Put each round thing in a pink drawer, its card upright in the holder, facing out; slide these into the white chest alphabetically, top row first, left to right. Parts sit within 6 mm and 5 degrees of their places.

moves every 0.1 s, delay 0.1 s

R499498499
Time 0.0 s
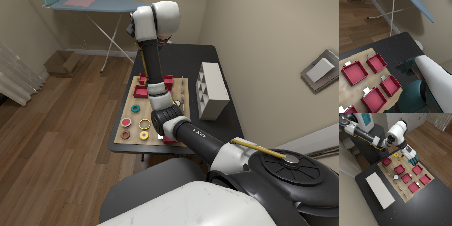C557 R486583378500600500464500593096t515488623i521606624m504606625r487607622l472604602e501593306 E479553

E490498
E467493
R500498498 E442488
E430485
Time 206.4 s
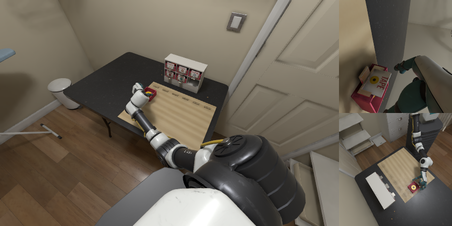C552 R465642406541556572413500549096t515490624i524601626m506603625r490540566l479539559e508621293 E460549

R501519498
R500513499
R500505499
R500500499500499500500
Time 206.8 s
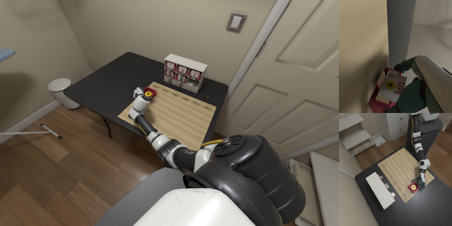C552 R465650406541556572413500549096t515490624i524601626m506603625r490540566l479539559e508621293 E460549

hold
Rt500507501i500497500m500494500
Rt500513501i500491500m500488500
Rt500513500i500495500m500488500
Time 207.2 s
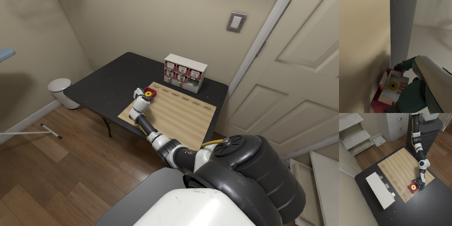C552 R465650406540556572412501548095t515492624i523600626m506602625r490540566l479539559e509621293 E460549

Rt500501500i500504499m500501500
Rt500507502i500503500m500499500r500500498l500501498
Rt500515502i500497501m500494500r500500497l501500497
Rt500520502i500492502m500491500
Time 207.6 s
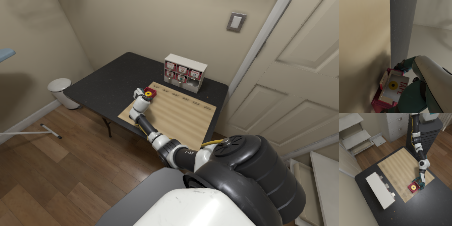C552 R465650406540556572412501548085t515498625i524600626m506596625r490540566l479539559e509621293 E460549

Rt500519500i500491501m500488499r500500497l501501497
Rr500500497l501500498
Rl500500498
Rt501519500r500500497l500500498
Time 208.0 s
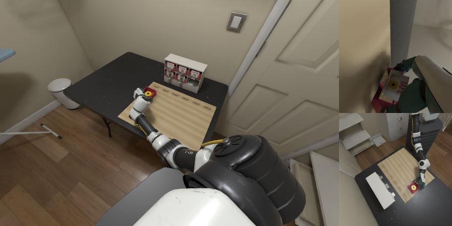C552 R465650406540556572412501548079t515502625i524596626m506596625r490540562l479540555e509621293 E460549

R501496499i499494501l500500498
R504487499
R510479499r500501498l500501498
R525479498
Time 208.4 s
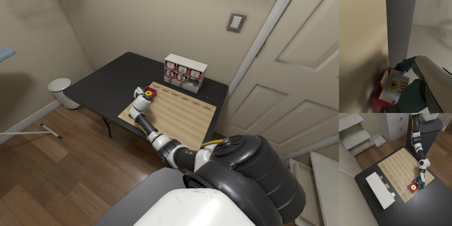C552 R467647406540556572412500548079t516502625i523597626m507595625r491540559l479539553e509621293 E460549

R540484498500499500500
R548488498t499518500r499501498l500501499
R549489498
R549490498
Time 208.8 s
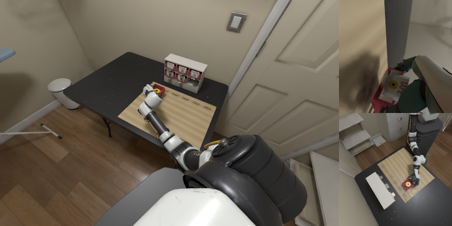C552 R484642405539556573412500547079t516502625i523597626m507595625r490541557l478541551e522625292 E460549

R547490499
R548490499500500500500m500489500r500502499
R549491498
R550490498
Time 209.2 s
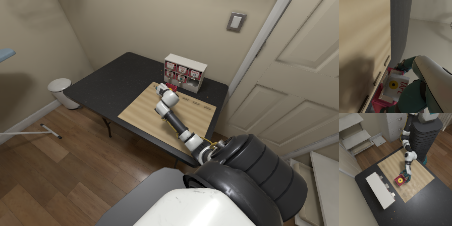C552 R505638405539556573412500547079t516502625i523597626m507595625r490543556l478541551e545625293 E460549

R549490498500499500500
R548490498
R546490498
R537492499
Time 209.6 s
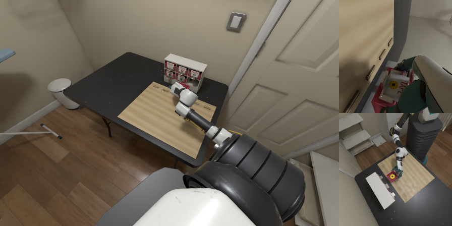C552 R527635404538557573411500546079t516502625i523597626m507595625r490543556l478541551e574613295 E460549

R526494499500500499500
R513496499t498518501i500493502
hold
hold
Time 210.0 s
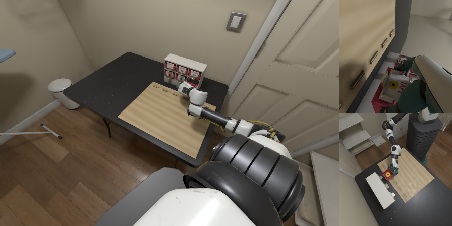C552 R536633404538557573411500546080t515502625i524597627m507596625r490543556l478541551e591596299 E460549

hold
hold
hold
hold
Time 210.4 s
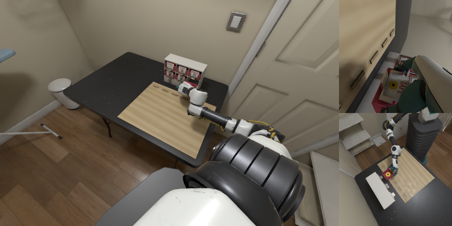C552 R536633404538557573411501546080t515501625i524597627m507595625r490543556l478541551e591596299 E460549

hold
R499498500
Rt501519500m499489500
hold
hold
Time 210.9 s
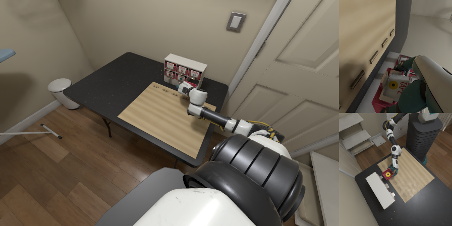C552 R536633404538557573411501546080t515501625i524597627m507595625r490543556l478541551e590596299 E460549

R504503507501500500500
R508507516
R510507521502500500500
R511504523
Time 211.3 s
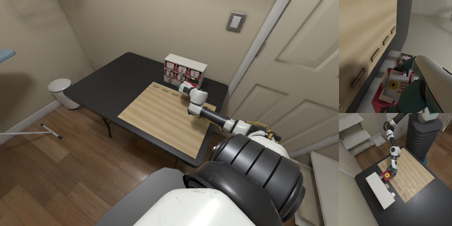C552 R538635408538556573411500546080t515502625i524597627m506595626r490543556l478541551e588599299 E460549

R512501523
R512499522
R512499523
R512499522
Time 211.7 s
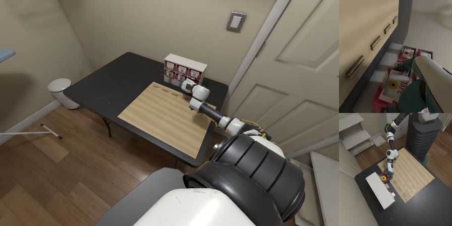C552 R543637418538555574411500546080t516502625i524597627m506595626r490543556l478541551e583601302 E460549

R509499518
R506499511
R503499505
hold
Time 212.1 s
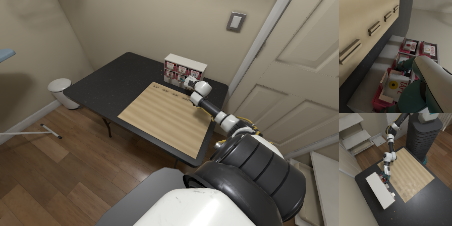C552 R548638427538555574411500546080t515501625i524597627m506595626r490543556l478541551e578602306 E460549

hold
Rt500514501i500495501m500492500
Rt500505500i500498500m500497500
Rt500499500i500501500m500501500
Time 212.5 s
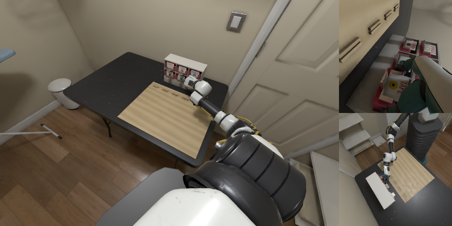C552 R548638427538555574411500546080t515501625i524598627m506595626r490543556l478541551e578602307 E460549

Rt500497500i500503499m500503500
Rt500496500m500504500
hold
hold
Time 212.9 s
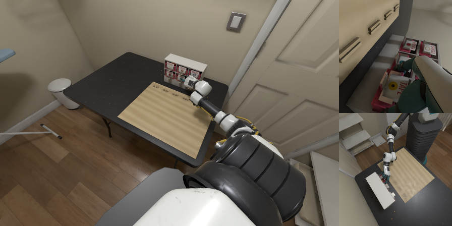C552 R548638427538555574411500546087t515497625i524599627m506599626r490543556l478541551e578602307 E460549

Ri500503499
Ri500504499
Rt501501501i500505499
hold
R500498499i501500500
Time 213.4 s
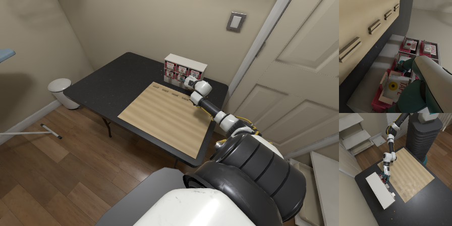C552 R548638427538555574411500546090t515495625i524601626m506600626r490543556l478541551e578602307 E460549

Ri500497501
Rt500502500
hold
R499499497t499502500i500498500
R495498488
R491497479
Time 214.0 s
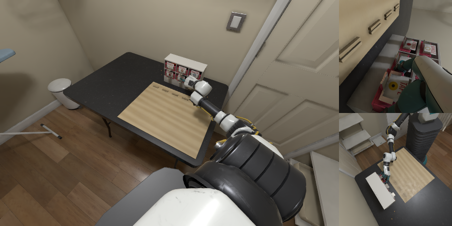C552 R548638427538555574411500546087t516497625i524598627m506600626r490543556l478541551e578602306 E460549

R489497475t500498500i500501500m500501500r500500501
R492498477t500496500i500503500m500502500r500499502l501498503
R506497482t500495499i500504499r500498506l500498505
R519497489i500503499m500502500r500499504l500499504
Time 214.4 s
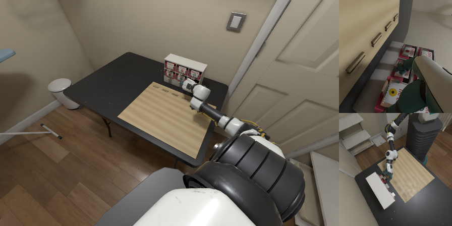C552 R544638418538555574411500546089t515495625i524598627m506601626r490543556l478541551e584601302 E460549

R525497494t500497499i500503499r500498506l500500502
R526497496r500499505l500500502
R522497502
R515498511
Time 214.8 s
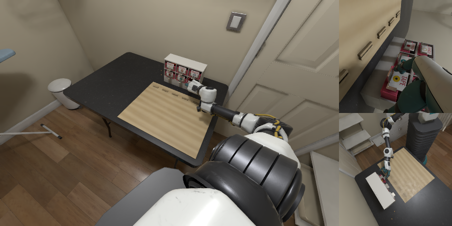C552 R555637415538555574411500546094t515492624i524599626m506602626r490540564l478540556e595585303 E460549

R510498515r500500501l501500502
R506498513
R504498507
R502498502m500500499l500500501
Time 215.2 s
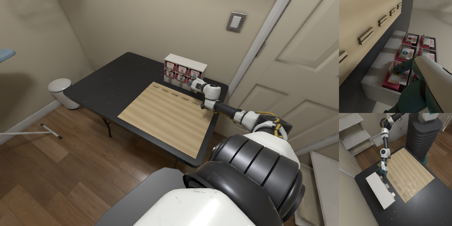C552 R559637420538555574411500546095t515491624i524600626m506603626r490540566l479539558e593588304 E460549

hold
hold
hold
hold
R495498489
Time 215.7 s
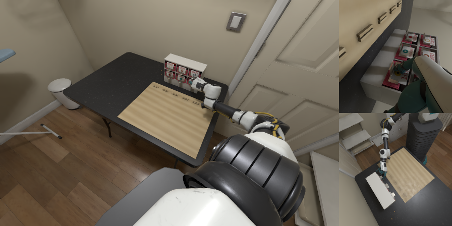C552 R560637421538555574411500546095t515491624i524600626m507603625r490540566l479539559e592589304 E460549

R488498478t500496499i500506498m499503501
R478498471m500503501
R469498467
R463498467m500501500
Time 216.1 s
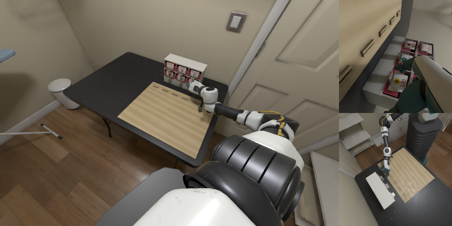C552 R552637412538555574411500546096t515488623i524603625m506606626r490540566l479539559e596585303 E460549

R463498471
R469498477
R478498484
R488499491
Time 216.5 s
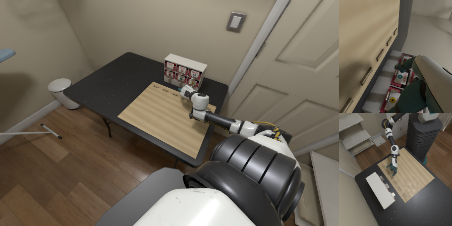C552 R539637401538555574411500546096t515487623i524604625m506606625r490540566l479539559e594593297 E460549

hold
hold
hold
hold
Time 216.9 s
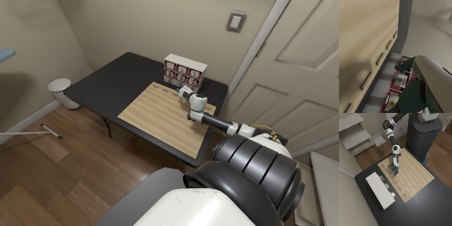C552 R537637400538555574411500546096t515487623i524604625m506606625r490540566l479539559e592597295 E460549

hold
hold
hold
hold
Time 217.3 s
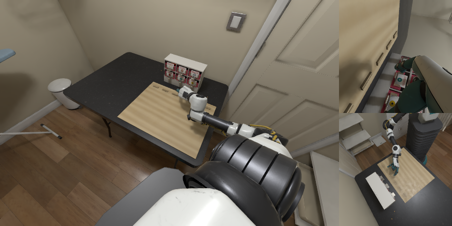C552 R537637400538555574411500546096t515487623i524604625m506606625r490540566l479539559e592597295 E460549

hold
hold
hold
hold
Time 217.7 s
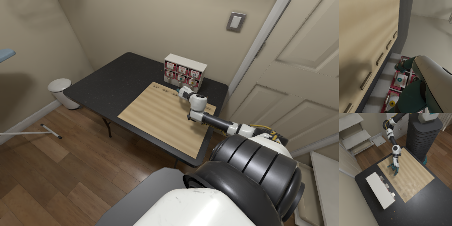C552 R537637400538555574411500546096t515487623i524604625m506606625r490540566l479539559e592597295 E460549

done
